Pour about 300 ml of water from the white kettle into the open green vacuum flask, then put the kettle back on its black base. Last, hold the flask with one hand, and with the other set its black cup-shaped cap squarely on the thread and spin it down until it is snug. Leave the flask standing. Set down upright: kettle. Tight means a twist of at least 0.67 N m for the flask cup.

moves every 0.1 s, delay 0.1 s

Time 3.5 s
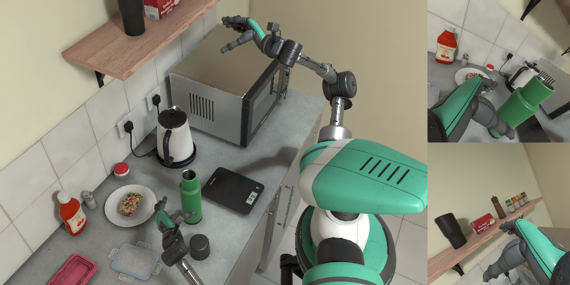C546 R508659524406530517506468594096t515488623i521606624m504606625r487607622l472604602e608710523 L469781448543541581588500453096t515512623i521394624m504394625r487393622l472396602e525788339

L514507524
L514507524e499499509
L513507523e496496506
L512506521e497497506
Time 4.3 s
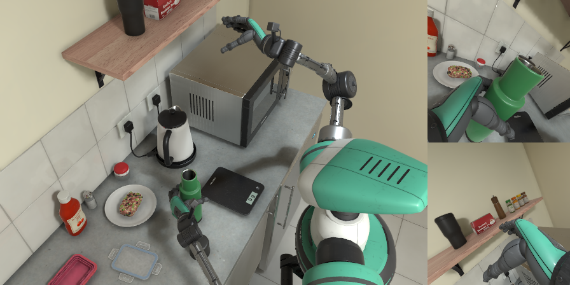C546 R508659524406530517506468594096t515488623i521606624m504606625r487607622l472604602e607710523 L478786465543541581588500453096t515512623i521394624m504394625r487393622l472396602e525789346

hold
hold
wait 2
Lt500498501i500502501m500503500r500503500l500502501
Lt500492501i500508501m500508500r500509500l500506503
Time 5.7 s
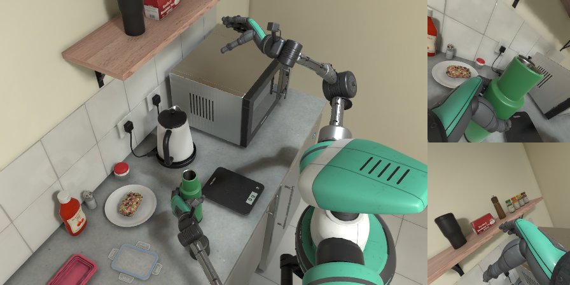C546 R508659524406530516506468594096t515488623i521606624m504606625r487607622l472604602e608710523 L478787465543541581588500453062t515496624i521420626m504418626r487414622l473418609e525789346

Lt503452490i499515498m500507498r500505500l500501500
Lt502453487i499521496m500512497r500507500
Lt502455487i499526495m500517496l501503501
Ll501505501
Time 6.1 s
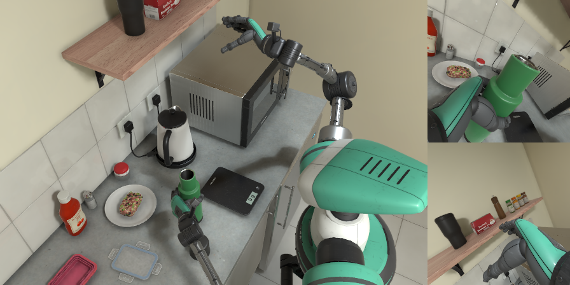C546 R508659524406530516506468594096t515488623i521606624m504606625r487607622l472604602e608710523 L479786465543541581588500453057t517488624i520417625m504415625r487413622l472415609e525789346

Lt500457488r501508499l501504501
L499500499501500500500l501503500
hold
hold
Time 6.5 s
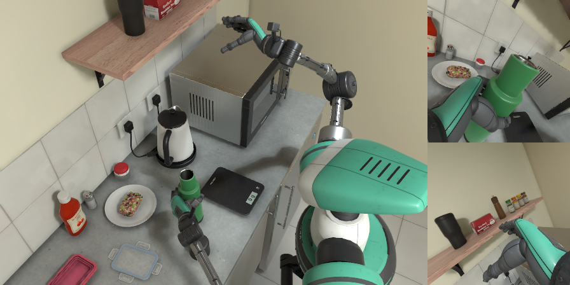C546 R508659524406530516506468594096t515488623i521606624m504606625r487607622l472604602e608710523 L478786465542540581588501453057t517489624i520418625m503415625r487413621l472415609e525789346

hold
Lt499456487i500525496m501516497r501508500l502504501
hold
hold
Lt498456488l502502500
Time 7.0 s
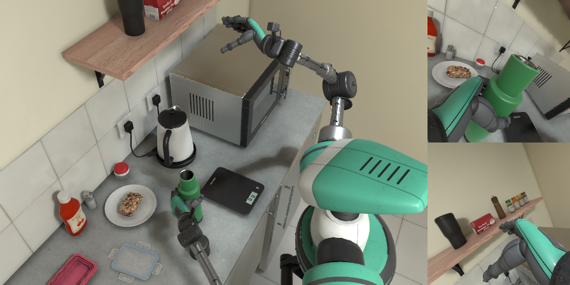C546 R508659524406530516506468594096t515488623i521606624m504606625r487607622l472604602e607710523 L478786465542540581588501453057t517489624i521418625m504415625r487413622l473415609e525789346

L500499499
hold
hold
hold
Li500524496l501504501
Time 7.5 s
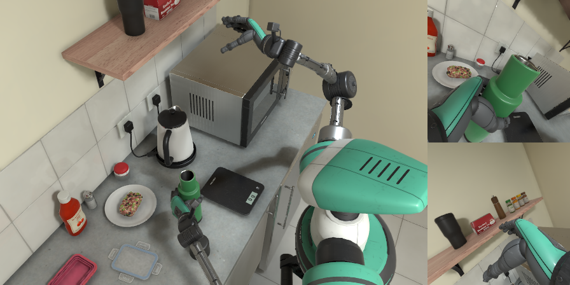C546 R508659524406530516506468594096t515488623i521606624m504606625r487607622l472604602e608710523 L478786465543540581588500453057t515489624i521418625m504415625r487413622l473414609e525789346

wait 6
L500498499
hold
hold
hold
L501495500
L502491500
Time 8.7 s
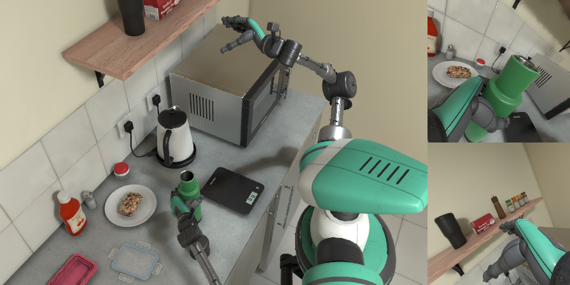C546 R508659524406530516506468594096t515488623i521606624m504606625r487607622l472604602e607710523 L478786465543540581588500453057t515489624i521418625m504415625r487412622l473414609e525789346

L501483499499500501500
L499479496498500502500
L491479486
L484484475
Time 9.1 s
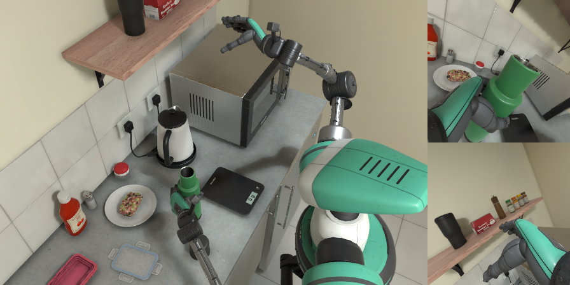C546 R508659524406530516506468594096t515488623i521606624m504606625r487607622l472604602e608710523 L478780464542542580588501453057t515489624i521418625m504415625r487412622l473414609e523787346

L477487466500500501500
L475488462
L473490461500499500500
L473491461
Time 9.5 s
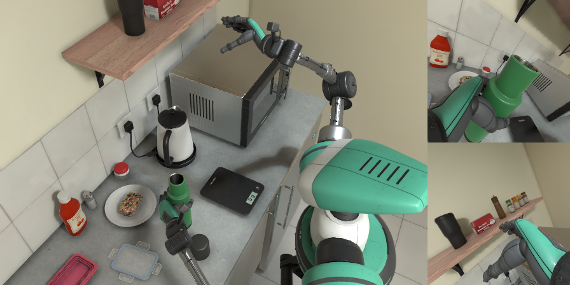C546 R508659524406530516506468594096t515488623i521606624m504606625r487607622l472604602e607710523 L469775450541542581589502453057t515489624i521418625m504415625r487412622l473414609e521785339

L474491462
L476491462
L482494462
L490498462
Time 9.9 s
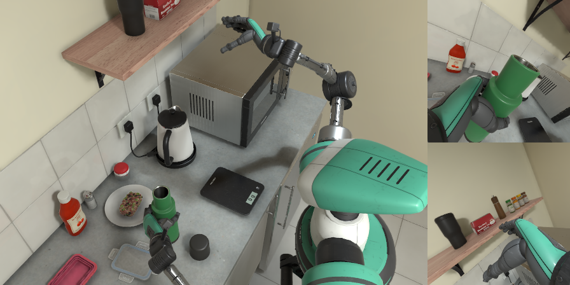C546 R508659524406530516506468594096t515488623i521606624m504606625r487607622l472604602e607710523 L459772435541542581589501454057t515489624i521418625m504415625r487412622l473414609e520782333

L501503463500499500500e511501473
L511506464
L520511465
L525513467500499500500
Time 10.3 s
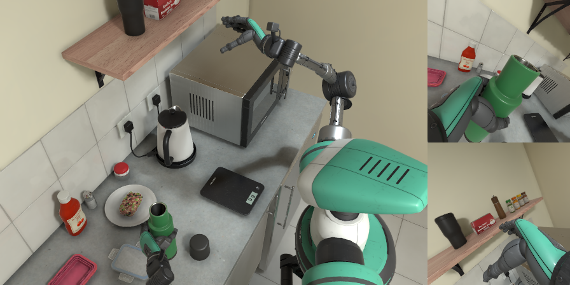C546 R508659524406530516506468594096t515488623i521606624m504606625r487607622l472604602e607710523 L460774420540542581589502455057t515489624i521418625m504415625r487412622l473414609e524782323

L524514472
L520514479
L511515488
L504514496
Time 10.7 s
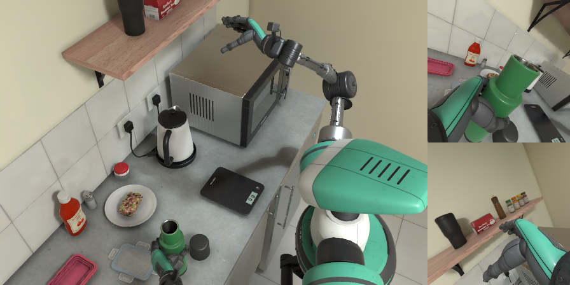C546 R508659523406530516506468594096t515488623i521606624m504606625r487607622l472604602e607710523 L468779410539542582590502456057t515489624i521418625m504415625r487412622l473414609e535785311

L500513499
L500512500
L500510500
L500506500
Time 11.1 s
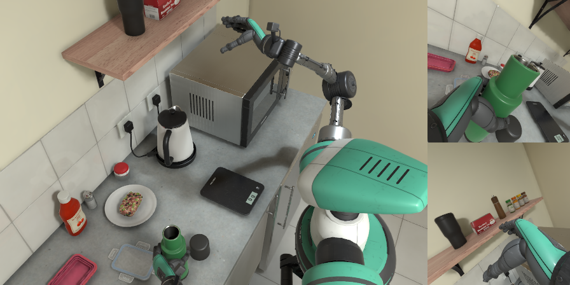C546 R508659524406530516506468594096t515488623i521606624m504606625r487607622l472604602e607710523 L469785409539542582590501456057t515489624i521418625m504415625r487412622l473414609e538787311

hold
hold
Lt502456488r501508499l502504501
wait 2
Rt505503501i500503499 Ll502503500
Rt534524502i501513494m500508499r500503499
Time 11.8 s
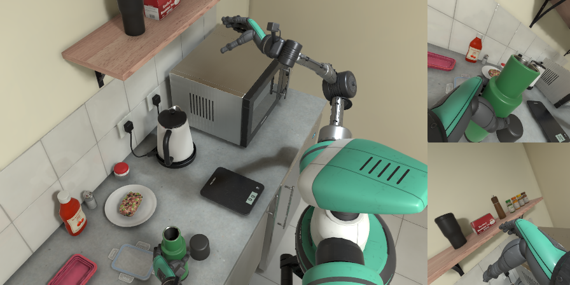C546 R508659524406530516506468594096t515488623i521606624m504606625r487607622l472604602e607710523 L469786409539542582590501456057t515489624i521418625m504415625r488412621l473414610e538788311

Rt557554489i503522488m500522494r499512496l498504497
Rt552580469i505531477m500535486r497525488l494507495
Rt514587454m500532484r496527484l491513489
Rt484565462m501521486r497519487l491516486 Lm500517496l501504501
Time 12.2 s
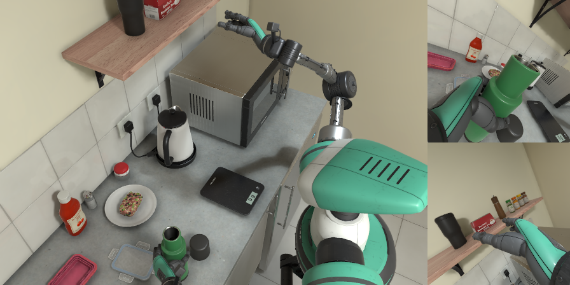C546 R508659524406530516506468594065t579553605i525632609m504636616r485626614l469607601e607710523 L469787409539542582590501456057t515489624i521418625m504415625r488412621l473414609e538788311

Rm501512489r498510492l494511489
Rt490511493i500501498m500505494r499504496l496507492
Rt497502499i499486507m500493505r500498501l498503497
Rt503497502i498463510m500467516r501480511l501492505
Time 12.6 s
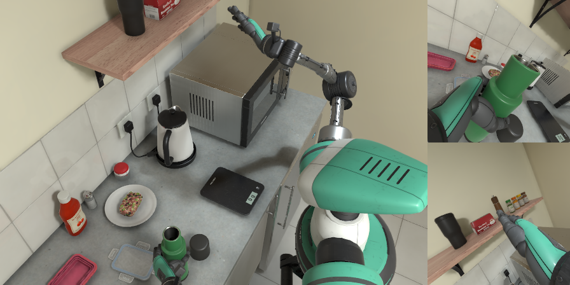C546 R508659524406530516506468594027t559601576i526637605m504652603r483640603l461619590e607710523 L469787409539542582590501456057t515489624i521418625m504415625r488412621l473414609e538788311

Rt501497503i498451502m500445512r503457511l504472511
Rt504496502i499463494m500451501r503448501l506457505
Rt504497501m500469494r502461491l505461495
Ri500493496
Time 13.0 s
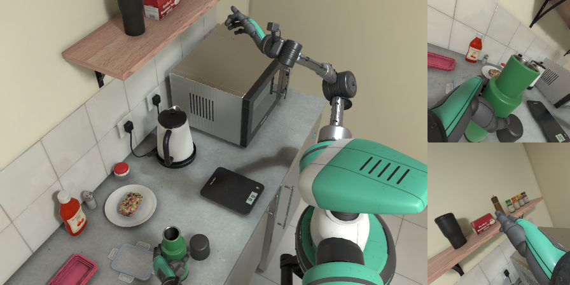C546 R508659524406530516506468594000t562598578i524585608m504594616r486589612l466583598e607710523 L469786409539542582590501456057t515489624i521418625m504415625r488412621l473414609e538788311

Rt502498501i500496497m500493497
Rl501498498
R499502498500499501500
R494506495499497502500
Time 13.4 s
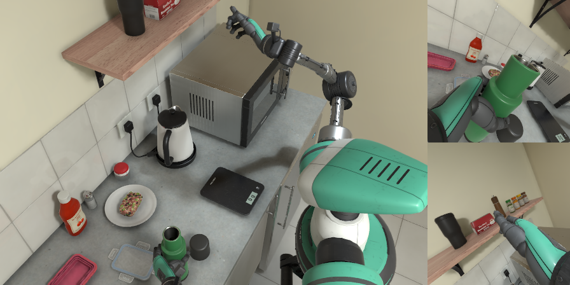C546 R508659524406530516506468594000t564596579i524580605m505585612r487578605l468569592e607710523 L469786409539542582590501456057t515489624i521418625m504415625r488412621l473414609e538788311

R486515490499494505500
R478525484498491507500
R471533479497488510500
R467537476496486511500
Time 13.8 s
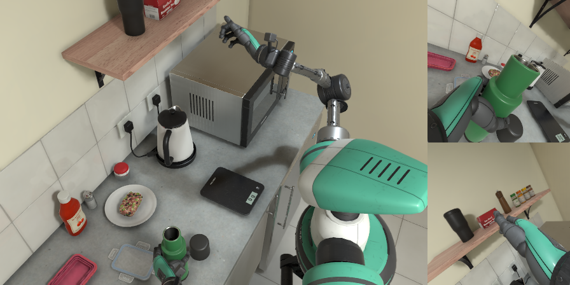C546 R503664519403524509501469595000t565596579i524580605m505584611r486578605l468569591e605716525 L469786409539542582590502456057t515489624i521418625m504415625r488412621l473414609e538788311

R466538475497485511500
R466538475497485511500
R466538475497486511500
R466537476496486511500
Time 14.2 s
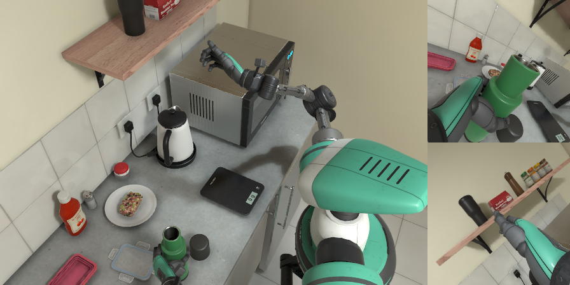C546 R489679509401510489487472595000t565596579i524580605m505584611r486578605l468569591e596732530 L469786409539542582590501456057t515489624i521418625m504415625r488412621l473414609e538788311

R466537476496486511500e485531499 Lt503456488r500508500
R466537476496486511500e478542496
R466538477496487511500
R466539480496490509500
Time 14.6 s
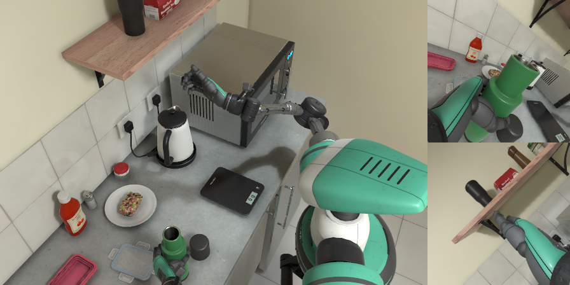C546 R473695497406492468471474592000t565596579i524580605m505584611r486578605l468569591e589746529 L469786409539542582590502456057t515489624i521418625m504415625r487412622l473414609e538788311

R466540483496494507500
R468540485496498505500e469557470
R469542489496501503500e472553466
R470544492495505501500e475544465
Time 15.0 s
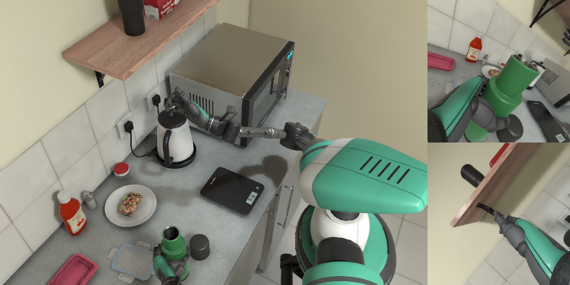C546 R461709491410482461466476591000t565596579i524580605m505584611r486578605l468569591e576768521 L469787409539542582590501456057t516489624i521418625m504415625r487412622l473414609e538788311

R470545496494508498500
R471545499494512496500
R471546502494514494500e477524465
R471546502493516494500e476519465
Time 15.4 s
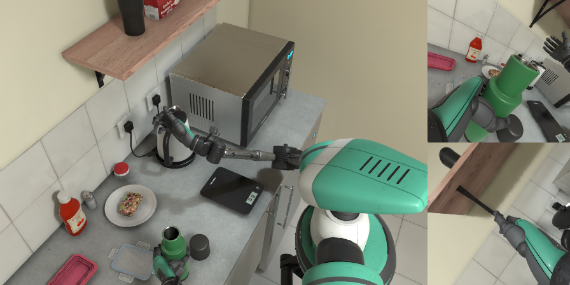C546 R448728489406481472475483595000t565596579i524580605m505584611r486578605l468569591e567784507 L469786409539542582590501456057t516489624i521418625m504415625r487412622l473414609e538788311

R471546503493516493500e475514465
R471547503493517493500e475511464
R471547503494517492500e474506464
R471547503494516493500e472501465
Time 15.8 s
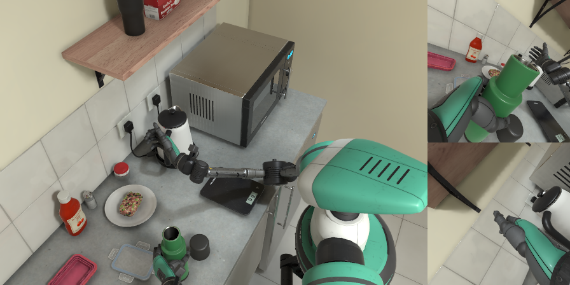C546 R435750491401490498498494600000t565596579i524580605m505584611r486578605l468569591e557791492 L469786409539542582590501456057t516489624i521418625m504415625r487412622l473414609e538788311

R474544504494515493500e474498469
R479542507494513494500e479496475
R488536512496510495500
R497531518498506497500
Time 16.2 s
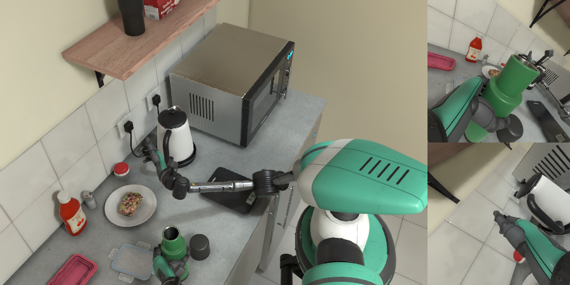C546 R425768494402499518518501598000t565596579i524580605m504584611r486578605l468569591e547790480 L469786409539542582590501456057t516489624i521418625m504415625r487412622l473414609e538788311

R507525520 L501499500
R513519519499499500500
R519511513499497500500
R523505506500496500500
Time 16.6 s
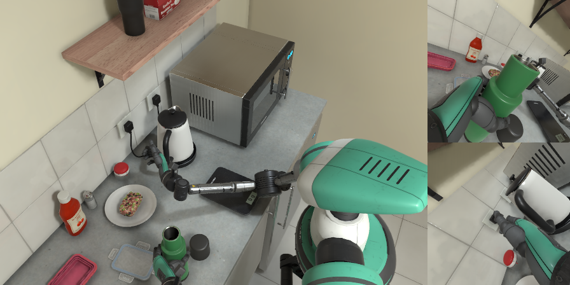C546 R427777501402501520521502598000t565596579i524580605m504584611r486578605l468569591e549792480 L469787409539542582590502456057t516489624i521418625m504415625r487412622l473414609e538788311

R525501501500495500500
R526499500500495500500e529512508
R527499501500495500500e530512506 Lt501456488l502503500
R527499501500494500500e531511506
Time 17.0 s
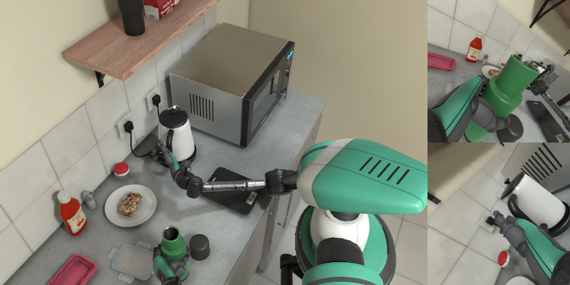C546 R436778502401501514514503599000t565596579i524580605m504583612r486578605l468569591e560796485 L469786409539542582590502456057t516489624i521418625m504415625r487412622l473414609e538788311

R527499503500493500500e533510506
R527499504501492500500m501502499e534510503
R528499505501492501500e535509502
R528500507500492501500e535507502 Ll501504501
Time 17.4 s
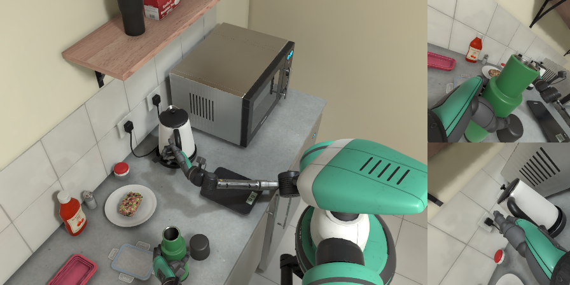C546 R446778501400502505505503600000t565596579i524580605m505583611r486578605l468569591e573801487 L469787409539542582590501456057t516489624i521418625m504415625r487412622l473414609e538788311

R526500508500492500500m500502500e534505502
R525499509500492500500e534501506
R524499510500491501500e533497510
R524499512500491501500e533495510
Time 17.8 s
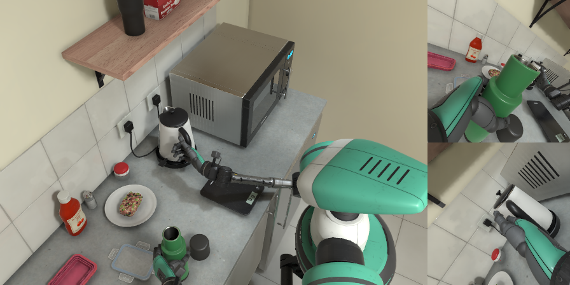C546 R458778504400502492492503600000t565596579i524580605m505585611r486578605l468569591e586803488 L469786409539542582590502456057t516489624i521418625m504415625r487412622l473414609e538788311

R523500514500491500500e532493512
R522500515500491500500e531488517
R521500517501491500500m499500500e530483522
R520500518500491500500e529477525
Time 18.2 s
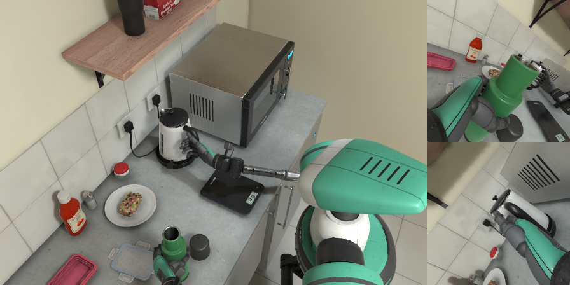C546 R466778508402501481481503598000t565596579i524580605m505585611r486578605l468569591e599800493 L469787409539542582590502456057t516489624i521418625m504415625r487412622l473414609e538788311

R518500519500491500500e527474526
R517500520500491500500e524473524
R517499519500494500500m501499500e521479516
R519498514500498500500
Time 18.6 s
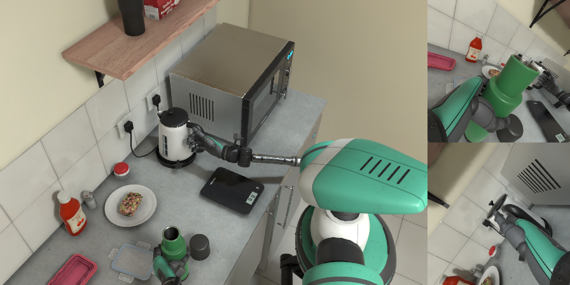C546 R474778516405501468468502595000t565596579i524580605m504585611r486578605l468569591e610790503 L469787409539542582590502456057t516489624i521418625m504415625r487412622l473414609e538788311

R522496506500505500500
R526494500500513501500
R525494501500518502500e511524463 Lt500456488m501517495
R520496507501520503500m500501500e501527460
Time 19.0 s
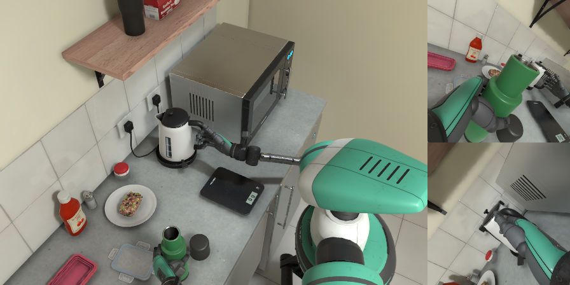C546 R483777519403501478478502597000t565596579i524580605m505583611r486578605l468569591e618789500 L469786409539542582590501456057t516489624i521418625m504415625r487412622l473414609e538788311

R514499516501520504500
R509502521501519505500
R508503524501519506500
R508503525502519506500e475522461
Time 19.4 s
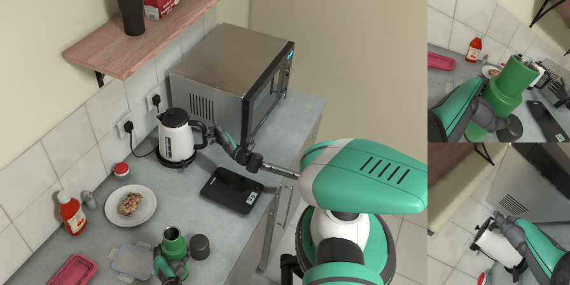C546 R489777526400496504504500600000t565596579i524580605m505584611r486578605l468569591e616800484 L469786409539542582590501456057t515489624i521418625m504415625r487412622l473414609e538788311

R508503525501519506500e473517466
R506503524501518505500e471513472
R502503524501516505500e470510479
R495504524501513503500e470506490
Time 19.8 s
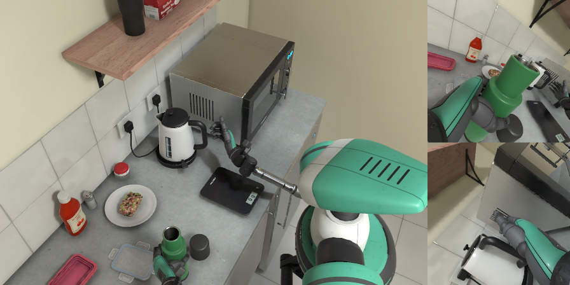C546 R492777537405488529530500596000t565596579i524580605m505584611r486578605l468569591e606807470 L469786409539542582590502456057t515489624i521418625m504415625r487412622l473414609e538788311

R488504523500508502500e471503501
R483503522500504501500e474500509
R483504519e479499511
R487502513e485498509
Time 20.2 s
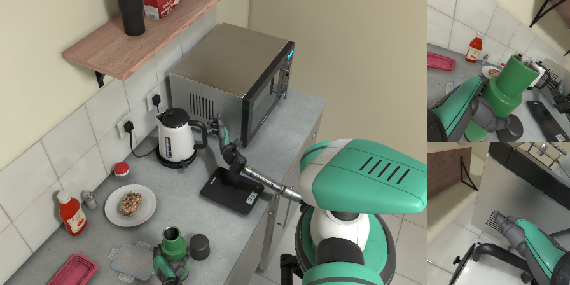C546 R488779545409485538539500592000t565596579i524580605m505584611r486578605l468569591e594809469 L469787409539542582590501456057t515489624i521418625m504415625r487412622l473414609e538788311

R493501507
hold
R500500501
hold
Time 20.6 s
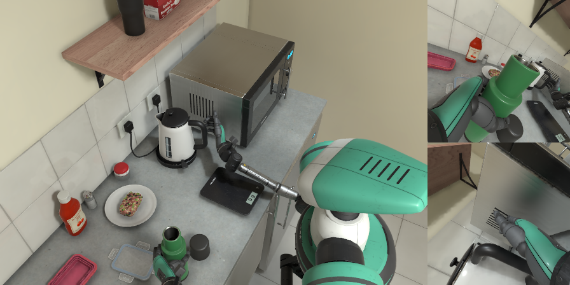C546 R484780549409485538539500592000t565596579i524580605m505584611r486578605l468569591e590808472 L469786409539542582590501456057t515489624i521418625m504415625r487412622l473414609e538788311

hold
R497500499500501500500
R494499498
R489499497500502501500
R486499496
